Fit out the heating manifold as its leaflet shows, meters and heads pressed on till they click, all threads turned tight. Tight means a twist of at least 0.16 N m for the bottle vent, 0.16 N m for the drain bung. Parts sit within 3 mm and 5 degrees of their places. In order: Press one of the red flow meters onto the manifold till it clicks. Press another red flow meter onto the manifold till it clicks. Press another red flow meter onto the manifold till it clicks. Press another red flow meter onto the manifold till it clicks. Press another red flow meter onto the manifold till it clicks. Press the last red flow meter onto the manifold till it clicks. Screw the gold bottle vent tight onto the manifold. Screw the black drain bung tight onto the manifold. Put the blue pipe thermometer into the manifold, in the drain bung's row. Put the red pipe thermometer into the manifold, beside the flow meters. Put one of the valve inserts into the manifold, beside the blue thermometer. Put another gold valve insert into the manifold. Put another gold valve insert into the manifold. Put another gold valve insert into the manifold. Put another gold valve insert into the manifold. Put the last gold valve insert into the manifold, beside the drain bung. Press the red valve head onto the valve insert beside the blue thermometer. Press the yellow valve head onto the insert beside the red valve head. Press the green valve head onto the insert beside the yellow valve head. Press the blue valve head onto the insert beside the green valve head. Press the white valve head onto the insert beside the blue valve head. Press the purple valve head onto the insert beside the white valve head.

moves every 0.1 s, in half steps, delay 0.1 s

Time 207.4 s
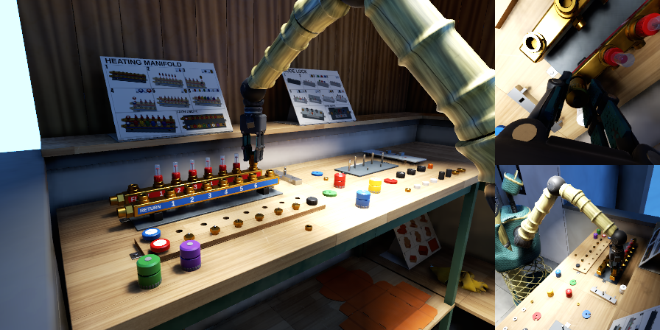C514 R505554506500600500410500543029e559442414

R502500499500594500500
R501500497502604499500e434534450
R502500499502606499500
R502498499501606497500e433544453
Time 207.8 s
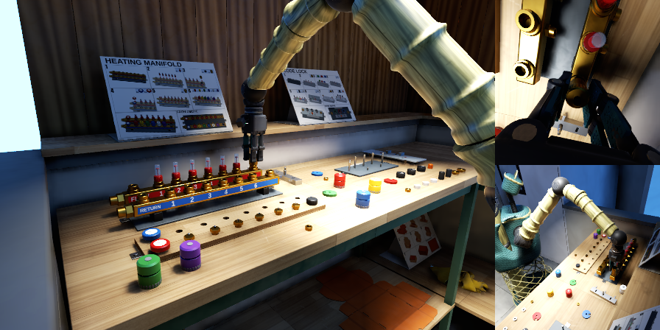C514 R505554506499600499450500587029e549447406

R503498498501604497500
R503498498501604497500e440550461
R503498498501606497500
R502498496501604497500e445552469
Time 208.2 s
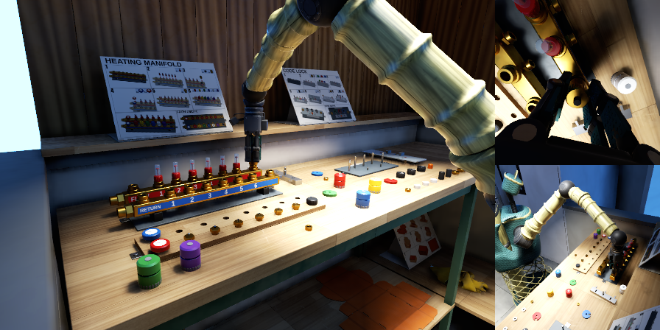C514 R505554507499600500526501597029e537456398

R502498496501604497500
R502498496501604497500e452554477
R502498496501604497500
R502498496499606498500e458556480
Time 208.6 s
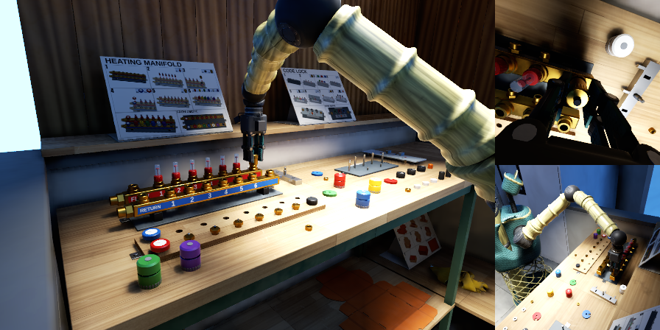C514 R505554507499600500586501550029e527466392

R502498496499606498500
R501498497499604498500e465552488
R501498497502604499500
R501498497502604499500e471548489
